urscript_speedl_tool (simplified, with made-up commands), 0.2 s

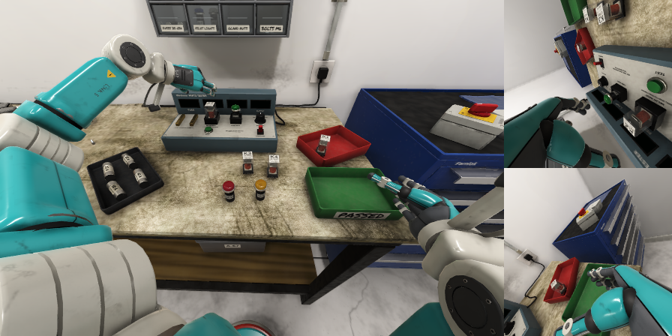R 198 180 163, -32 14 94, 89 39 24, 63, tips 10 -8 81, 14 69 82, 3 70 83, -8 70 80, -19 69 68. L -133 156 445, 2 58 82, -100 -2 3, 60, tips 10 4 82, 15 -66 83, 4 -66 83, -7 -27 44, -14 -26 39. Camera 1226, 0 69 72, 100 0 0

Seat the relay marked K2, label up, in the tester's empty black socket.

right: speedl(in_tool([0.000, 0.001, 0.002, 0.00, 0.00, 0.00]), a=5)
right: rq_move(0)
right: set_thumb([0.000, 0.000, 0.000])
right: set_index([0.000, 0.000, 0.000])
right: set_middle([0.000, 0.000, 0.000])
right: set_ring([0.000, 0.000, 0.000])
right: set_little([0.000, 0.000, 0.000])
left: speedl(in_tool([-0.003, -0.003, -0.050, 0.00, 0.00, 0.00]), a=5)
left: rq_move(14)
left: set_thumb([0.000, 0.000, 0.000])
left: set_index([0.000, 0.000, 0.000])
left: set_middle([0.000, 0.000, 0.000])
left: set_ring([0.000, 0.000, 0.000])
left: set_little([0.000, 0.000, 0.000])
